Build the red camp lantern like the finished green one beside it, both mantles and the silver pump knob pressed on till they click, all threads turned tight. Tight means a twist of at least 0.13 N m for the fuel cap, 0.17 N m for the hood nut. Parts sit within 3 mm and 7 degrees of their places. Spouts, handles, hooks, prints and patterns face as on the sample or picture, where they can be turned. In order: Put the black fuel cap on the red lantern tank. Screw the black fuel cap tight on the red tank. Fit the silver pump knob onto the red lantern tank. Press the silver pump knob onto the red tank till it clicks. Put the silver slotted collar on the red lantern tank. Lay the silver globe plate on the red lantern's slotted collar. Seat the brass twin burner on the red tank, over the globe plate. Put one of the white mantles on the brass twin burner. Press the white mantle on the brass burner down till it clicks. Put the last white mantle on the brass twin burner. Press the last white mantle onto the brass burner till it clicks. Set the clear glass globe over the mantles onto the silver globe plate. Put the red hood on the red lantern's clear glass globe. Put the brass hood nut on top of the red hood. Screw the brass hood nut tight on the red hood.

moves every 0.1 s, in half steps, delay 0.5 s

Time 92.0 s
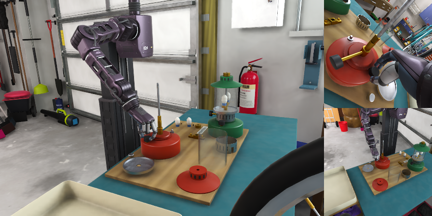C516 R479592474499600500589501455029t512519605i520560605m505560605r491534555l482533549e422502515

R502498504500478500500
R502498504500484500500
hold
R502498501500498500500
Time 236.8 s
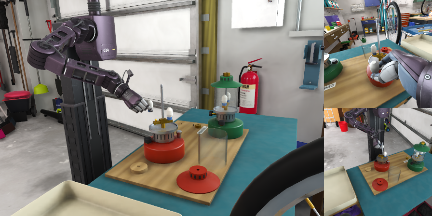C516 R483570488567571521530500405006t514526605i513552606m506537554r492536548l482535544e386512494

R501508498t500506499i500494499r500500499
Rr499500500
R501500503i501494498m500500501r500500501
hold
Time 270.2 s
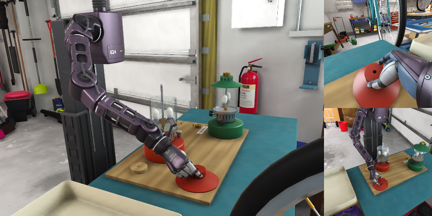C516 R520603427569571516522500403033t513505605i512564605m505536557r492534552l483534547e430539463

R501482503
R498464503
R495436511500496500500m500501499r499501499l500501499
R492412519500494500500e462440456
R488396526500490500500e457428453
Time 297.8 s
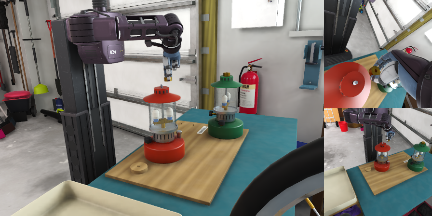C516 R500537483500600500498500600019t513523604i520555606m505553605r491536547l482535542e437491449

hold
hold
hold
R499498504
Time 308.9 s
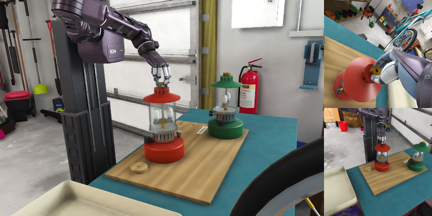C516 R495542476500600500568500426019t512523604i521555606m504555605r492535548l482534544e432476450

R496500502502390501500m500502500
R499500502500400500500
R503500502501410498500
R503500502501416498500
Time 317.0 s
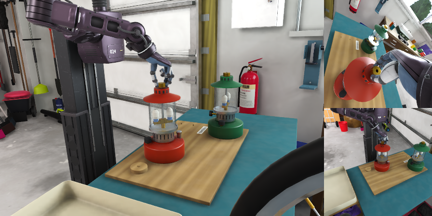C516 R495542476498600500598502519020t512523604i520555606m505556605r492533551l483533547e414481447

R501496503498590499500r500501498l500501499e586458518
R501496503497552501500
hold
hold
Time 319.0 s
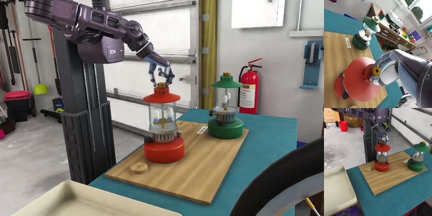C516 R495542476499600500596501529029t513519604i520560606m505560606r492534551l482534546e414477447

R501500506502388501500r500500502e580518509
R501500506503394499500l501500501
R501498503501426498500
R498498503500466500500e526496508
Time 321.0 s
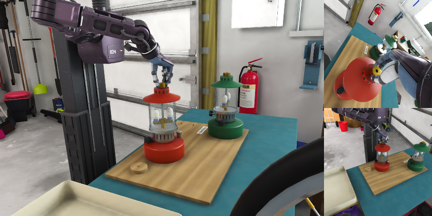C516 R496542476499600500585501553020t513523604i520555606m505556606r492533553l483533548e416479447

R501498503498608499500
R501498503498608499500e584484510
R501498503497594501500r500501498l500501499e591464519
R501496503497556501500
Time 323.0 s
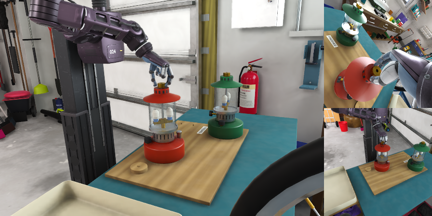C516 R495542476498600500600502508029t512518605i520560606m505560606r492534549l482534545e415480447

R502500504503400499500r500500502
R501498506502390501500l501500501
R501498506501388498500l501500502e583510511
R499498504501398498500r500500502
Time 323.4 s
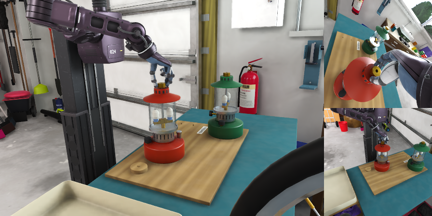C516 R495542476499600499583501556029t512518605i520560606m505560606r492534551l482533547e416481447

R501498503500434500500l500500501
Rr500500502
hold
R496500502500500500500
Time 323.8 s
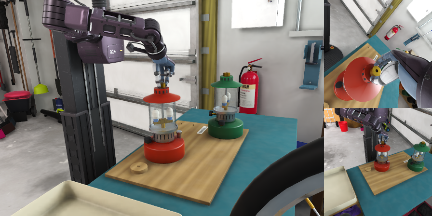C516 R496542476499600500524500597028t512519605i520559606m505560606r492534553l482533549e429484448

hold
hold
R501498503498502499500t500506500i500494500m500494500
R499498504498512499500
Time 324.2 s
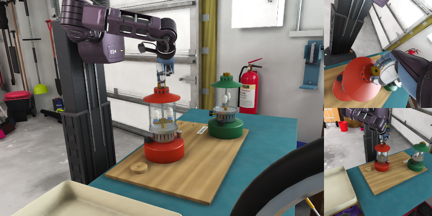C516 R496542476499600500495500600028t512519605i520559606m505560606r492534555l482533550e436485449

R498498503498550499500t500503500i500493500m500494500
R498500503499590502500t500504499i499497499m500498499e426490485
R497500501500612500500t502512497i499494498m500495497r500500499l500500499
R497500501498616499500t503519494i498492497m500492496r500500497l501500498
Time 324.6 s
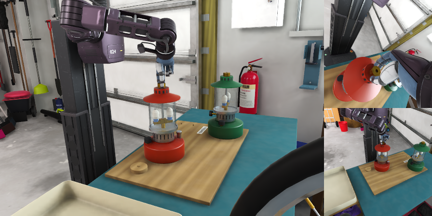C516 R496542476500600500496500600023t513521605i520557606m505557606r492534555l482533550e436485449

R499498502498606499500t503520494i498490497m500490496e435478498
R499498504501592498500t503518494l501500498
R499498504501584498500r500500498l500500498e470488502
R499498504500582500500r500500498l500500498
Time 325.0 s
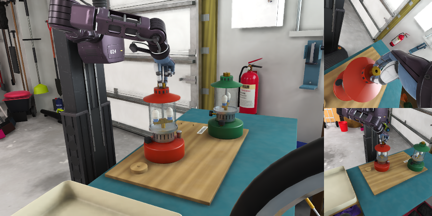C516 R496542476499600500555501584021t512522605i521555606m505556606r492534555l482533550e425483447

R499498504500584500500r499500498l500500498
R499498504500590500500r499500498l500500498
R499496504498600499500
R501496503498608499500r500501498l500501498
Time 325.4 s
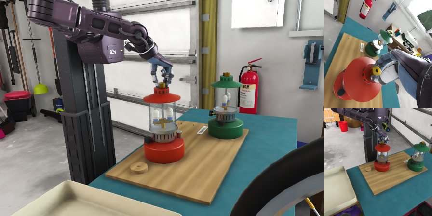C516 R495542476499600500591501541020t512523604i520555606m505556606r492534552l483533548e415479447

R502496504498608499500
R501496503498592499500e586472518
R501496503497556501500
Rt504518495r500501499l500501499
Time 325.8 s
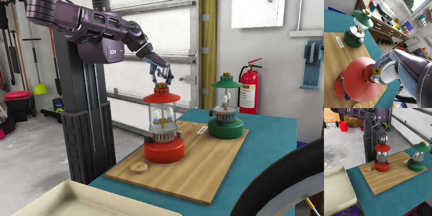C516 R495542476499600501595501470020t512523604i520555606m505556606r491533550l482533545e417480447

R499496502499504502500
hold
R499496504
hold
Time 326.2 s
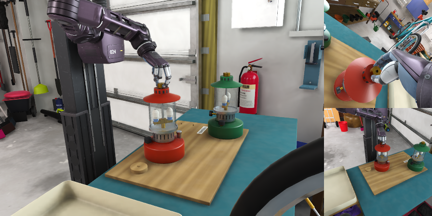C516 R496542476500600500568500427020t511523604i520555606m505556606r492534548l482534544e432477449

Rt502512497i499494498m500494498r500501500
R499496504500498500500t501503500i500498500m500498500r500501500e496492499
R499496504500482500500t500498500i500502500m500501500r500499500e482492498
R499498504500442500500t500497500i500504500m500503500r500499500
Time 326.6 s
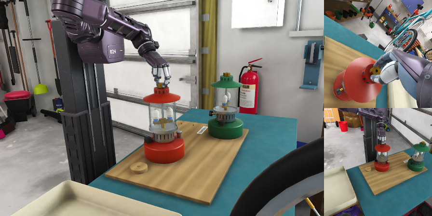C516 R496542476500600500568500427020t512523605i520555606m505556606r492535547l482535543e432476450

R498500503502406501500t500496499m500504499
R497500501502390501500i500503500e407534485
R497500501500392500500t500498500
R500500500501400498500i500501500r500500501l500500501
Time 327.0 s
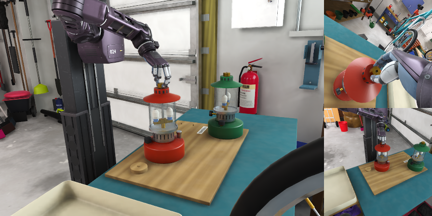C516 R496542476500600500571500430022t512521605i520556606m505557606r492536547l482535543e431475450

R502498501501412498500t500501500l501498502
R503498502501418498500m500499500r500499505l500499504e497516498
R502500501500414500500r500499504l500499503
R499500502500410500500
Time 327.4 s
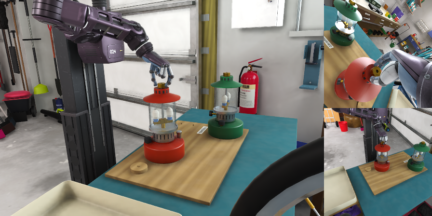C516 R495542476498600500600502492030t512518604i520560606m505560605r492535548l482535543e416480447

R501500503501402498500r500500502l500500501
R501500506501392498500l500500501
R501500506501388498500r500500502l500500501
R501498506500392500500r500500502l501500503e584508514
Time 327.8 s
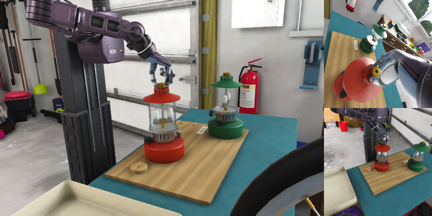C516 R496542476498600500587501549029t512518604i520560606m505560605r492534551l482533546e415482447

R501498503502416501500e573494517
R501498503500458500500
hold
hold
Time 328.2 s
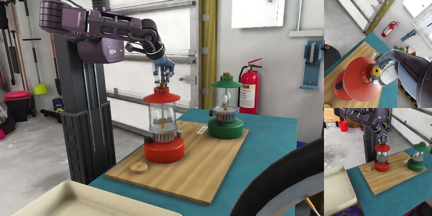C516 R496542476500600500523500597029t512518604i520560606m505559605r492534554l482533548e427486447

R496500502500500500500
hold
Rt500505500i500493499m500495500
R501498503500502500500
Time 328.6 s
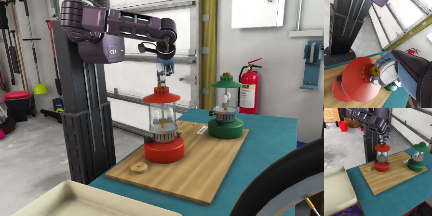C516 R496542476500600501495499600029t512518604i520560606m505559605r492534555l482533550e436485449

R499498502497528501500i500494500m500495500
R499500502497572501500t500501500i499500500m500499500
R499500502498606499500t501507498i499497499m500497498l500500499e414488485
R499500502500618500500t502514496i498493498m500493497r500500498l500500498
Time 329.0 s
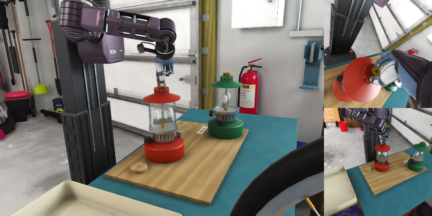C516 R496542476500600501495499600027t512519604i520559606m505558605r492534555l482533550e436486449

R499498502500612500500t502518494i499490497m500491496
R501498503498600499500t502516495r500500497l500500498
R499498504499590497500m499490496l501500498
R499498504501584498500r500500498e476498501
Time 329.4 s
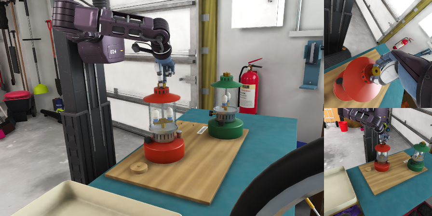C516 R496542476499600499546501589022t512522604i520556605m505556605r492534555l482533550e426485447

R499498504500584500500t503516495r500500498l500500498e485518497
R499498504500586500500r500500498l500500498
R501498503498598499500
R501496503498610499500r500500498l500500498
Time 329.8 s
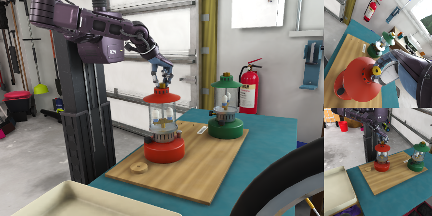C516 R496543476499600500592501540020t512523604i521555605m505556605r492534552l483533547e415481447

R499496504498612499500e581484508
R501498503500602500500e593458518
R501496503497568501500i498491497r499501499l500501499
hold
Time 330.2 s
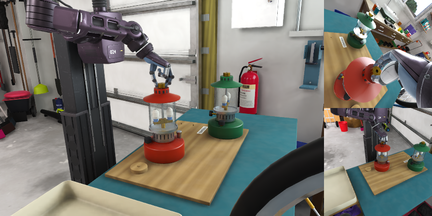C516 R496543476499600500597501477020t512523604i521555605m505556605r492534550l482533545e415484447

hold
hold
Rr500501499l500501499
Rt502509498i499495499m500495499e501490503
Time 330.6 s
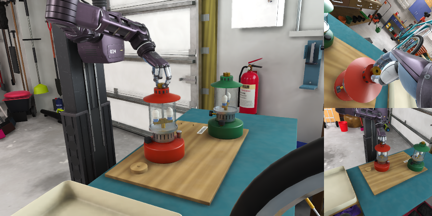C516 R496543476500600501570500429020t512523604i521554605m505556605r492534548l482533544e431479449

R499496504500498500500t500501500i500499500m500499500r500500501l500499500
R499496504500476500500t500498500i500502500m500502500r500499501l500499501e476492496
R498498503502434501500t500497500i500503500m500503500
R498500503502402501500
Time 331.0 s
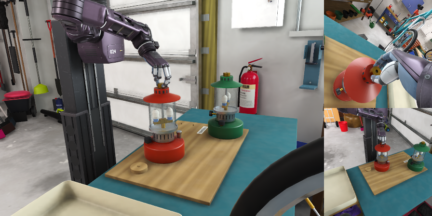C516 R496543476500600500568500427020t512523604i520554605m505556605r491535547l482535543e432478449

R497500501500390500500
R497500501500394500500
R501500503501402498500
R503498502501412498500m500499499
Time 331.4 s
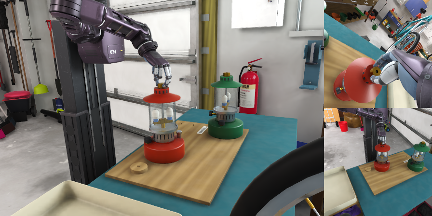C516 R496542477499600500581501442024t512520604i520556605m505558605r492534548l481534543e427477448

R502498501501416498500r500500501l501500501
R500500500500414500500i500501500m500501500r500500503l501499502
R501500503500412500500r500499503l501499504
R501500503501404498500i499501500r500499503
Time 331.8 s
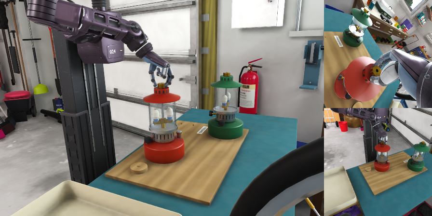C516 R495542476498600500599502511027t512519604i521558605m505559606r492534548l481534544e415479447

R499500504503392499500r500500502l500500503
R501500506503388499500r500500502e580516509
R501498506500394500500r500500502
R502498504500422500500t501500500l500500501
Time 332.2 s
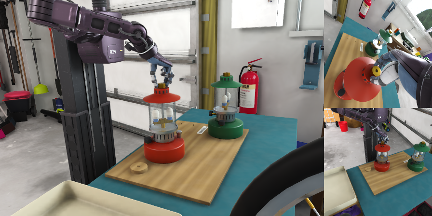C516 R496542476499600499576501565028t512519604i521559605m505559605r492534551l482533546e418481447

R499498504500460500500r500500502l500500501
hold
hold
hold
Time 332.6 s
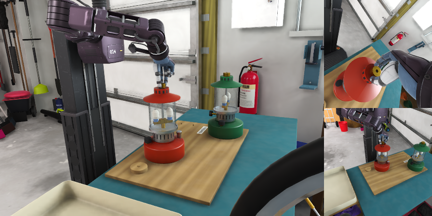C516 R496542476499600500513500599028t512519604i520559605m505560605r492533553l482533549e432485448

R501500503500502500500t500504500i500495500m500495500
R501500503500512500500
R499500502498550499500t500504500i500495500m500495500e459492490
R497500501497590501500t500499500i500500499m500495500
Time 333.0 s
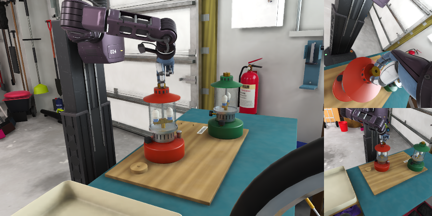C516 R496542476499600501495499600028t513519604i520559605m505560605r492533555l482533549e436485449

R496498502498614499500t500504499i500497499m500498499
R497500501498618499500t501511497i499493498m500495497r500501498l501500499e414484492
R499500502501604498500t502517495i499490498m500491496r500500497l501500498
R501498503501592498500t503516495e456472502
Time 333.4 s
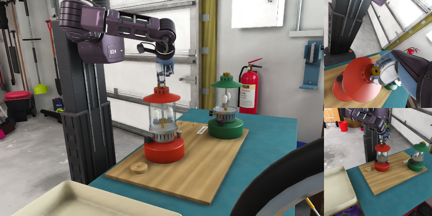C516 R496542476499600500509500600023t513521604i520556606m505556606r492533555l482533549e433485448

R501498503500584500500i498490498m500490497r500500498l500500498e475482502
R499498504500582500500i498490497r500500498l500500498e481502500
R499498504500584500500r500500498
R498498503500590500500r500500498l501501498
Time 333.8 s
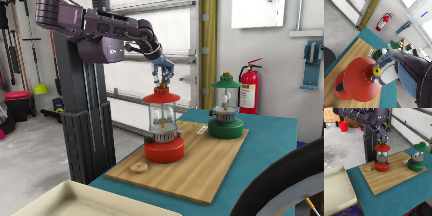C516 R496543476499600500580501560020t512523604i521555605m505556605r492534553l482533548e418482447

R499498504498600499500
R501498503498608499500r500500498l500500498
R501498503498608499500e584486510
R499498504498592499500e586468518
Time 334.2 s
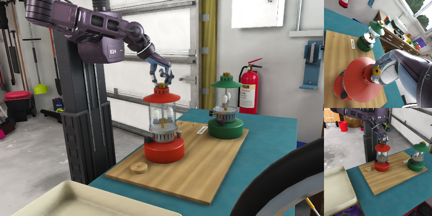C516 R496543476499600500600501506020t511523604i520555605m505555606r492533551l482533546e414481447

R499496504497556501500t504516496m499492496r500501499l500501499
R499496502499522502500
hold
Rm500493497r499501499l500501499
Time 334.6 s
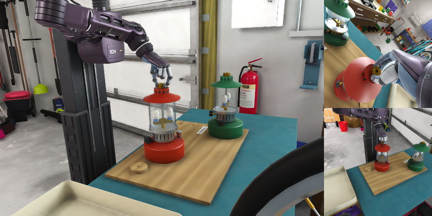C516 R496543476500600501584501446020t512523604i520555605m505555606r492533549l482534544e425480447

Rt503511497i499493498m501496498
R499498504
Rt502507498i499495499m500497499
R499498504500498500500t500502500i500499500m499499500e499492502
